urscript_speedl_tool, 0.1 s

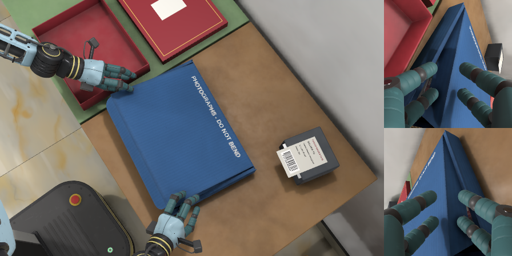R 3 1126 157, 45 50 74, 6 81 -59, 24, tips 18 -21 131, 19 20 131, -19 19 131, -19 -20 131. L -169 1128 487, 83 56 -3, 54 -81 -24, 25, tips 19 21 131, 19 -20 131, -19 -20 131, -19 20 131. Base. Camera 1221, 1 95 30, 100 -1 0

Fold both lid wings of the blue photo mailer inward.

speedl(in_tool([0.006, 0.012, -0.002, 0.00, 0.00, 0.00]), a=5) # right
rq_move(200) # right
set_thumb([0.000, 0.000, 0.000]) # right
set_index([0.000, 0.000, 0.000]) # right
set_middle([0.000, 0.000, 0.000]) # right
set_ring([0.000, 0.000, 0.000]) # right
speedl(in_tool([0.017, -0.006, -0.008, 0.00, 0.00, 0.00]), a=5) # left
rq_move(199) # left
set_thumb([0.000, 0.000, 0.000]) # left
set_index([0.000, 0.000, 0.000]) # left
set_middle([0.000, 0.000, 0.000]) # left
set_ring([0.000, 0.000, 0.000]) # left
set_base([0.000, 0.000, 0.00])
